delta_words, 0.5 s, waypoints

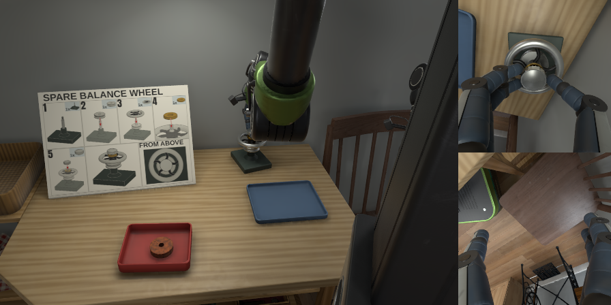R 493 520 769, 0 100 0, 37 0 93, 126, tips 0 -75 146, 12 74 147, -12 74 147. L 83 515 965, 0 100 -1, -36 1 93, 33, tips 0 25 145, 12 -25 147, -12 -25 147. Base. Camera 640, 1 53 85, 100 -2 0

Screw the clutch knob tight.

R right 0 L left 1 ccw 62 open 20t500510500i500490500m500490500 B500500500
